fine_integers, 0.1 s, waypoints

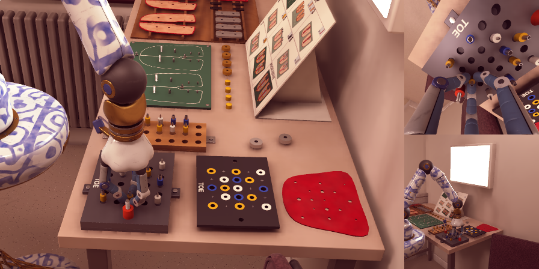R 397 -164 38, 0 0 -100, 97 23 0, 7, tips 0 -11 146, 11 6 146, -10 6 147. Base. Camera 513 -882 702, 1 81 -58, 100 1 4
39671,-16408,3804,-19505,-24614,-74,721,0,-1125,14597,1095,556,14602,-978,564,14653,0,0,0

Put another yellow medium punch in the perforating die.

39667,-16396,3826,-19508,-24611,-79,659,0,-1224,14596,1103,560,14604,-1031,569,14707,83,60,2
